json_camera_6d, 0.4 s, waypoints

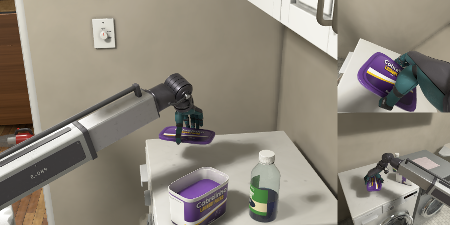R 54 70 1578, 1 93 37, 34 -36 87, 93, tips 15 -17 118, 22 106 118, 4 107 121, -12 111 116, -28 99 100. Camera 806, -2 -92 -39
{"arm": {"position": [0.054, 0.070, 1.578], "rotation": [-0.942, -0.116, 0.316, 0.336, -0.356, 0.872], "gripper": 0.093, "thumb": [0.015, -0.017, 0.118], "index": [0.022, 0.106, 0.118], "middle": [0.004, 0.107, 0.121], "ring": [-0.012, 0.111, 0.116], "little": [-0.028, 0.099, 0.100]}}

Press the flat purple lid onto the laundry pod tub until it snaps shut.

{"arm": {"position": [0.059, 0.056, 1.534], "rotation": [-0.803, -0.214, 0.556, 0.596, -0.311, 0.740], "gripper": 0.093, "thumb": [0.014, -0.013, 0.119], "index": [0.021, 0.100, 0.120], "middle": [0.004, 0.106, 0.121], "ring": [-0.012, 0.111, 0.116], "little": [-0.028, 0.099, 0.100]}}
